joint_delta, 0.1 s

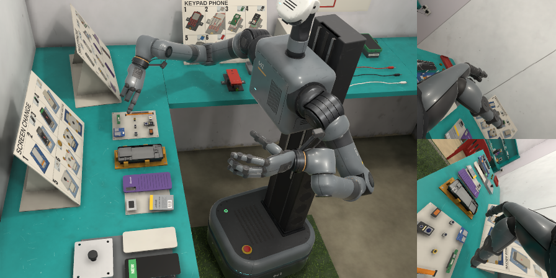R joints 13 51 -2 123 67 -71 -43, 570 -257 146, 44 -8 -89, 35 93 9, 71, tips 17 -13 122, 29 105 123, 6 44 75, -13 40 67. L joints -28 26 49 139 -82 44 -122, 393 318 380, 60 -79 10, -80 -60 -1, 96, tips 17 13 122, 29 -106 123, 6 -107 125, -18 -107 121. Torso joints 593. Base. Camera 855 1019 1164, -33 -66 -68, -92 39 7

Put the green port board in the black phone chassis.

R498499503496517492498501t500500500i500500500m500500500r500500500 B500500500
